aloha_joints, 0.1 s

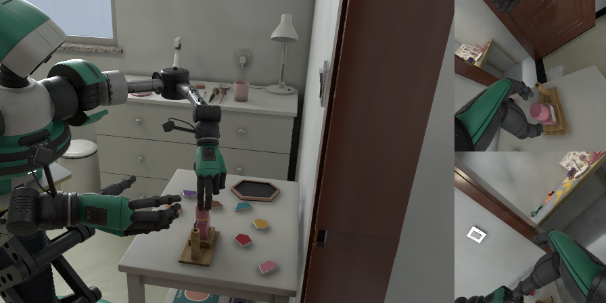R joints 37 20 -2 111 68 -59 62, 583 -93 301, 10 99 -8, 99 -10 -5, 96, tips 15 -12 123, 21 106 124, 4 106 125, -13 107 122, -28 104 102. L joints 99 64 -88 108 96 -54 -10, 525 174 136, 0 0 -100, -62 78 0, 60, tips 15 -9 125, 23 -84 126, 6 -84 125, -10 -40 66, -21 -39 60. Torso joints 196. Camera 1058 -648 708, -45 79 -41, 86 51 4
[1.727, 1.124, -1.532, 1.888, 1.671, -0.947, -0.169, 0.63, 0.015, -0.009, 0.125, 0.023, -0.084, 0.126, 0.006, -0.084, 0.125, -0.010, -0.040, 0.066, -0.021, -0.039, 0.060, 0.641, 0.345, -0.040, 1.938, 1.188, -1.026, 1.077, 1.00, 0.015, -0.012, 0.123, 0.021, 0.106, 0.124, 0.004, 0.106, 0.125, -0.013, 0.107, 0.122, -0.028, 0.104, 0.102, 0.196]

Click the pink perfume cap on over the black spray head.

[1.734, 1.257, -1.498, 2.011, 1.641, -0.898, -0.189, 0.63, 0.015, -0.009, 0.125, 0.024, -0.084, 0.126, 0.006, -0.084, 0.125, -0.010, -0.040, 0.066, -0.021, -0.039, 0.060, 0.641, 0.345, -0.041, 1.943, 1.185, -1.027, 1.081, 1.00, 0.015, -0.012, 0.123, 0.021, 0.106, 0.124, 0.004, 0.106, 0.125, -0.013, 0.107, 0.122, -0.028, 0.104, 0.102, 0.196]
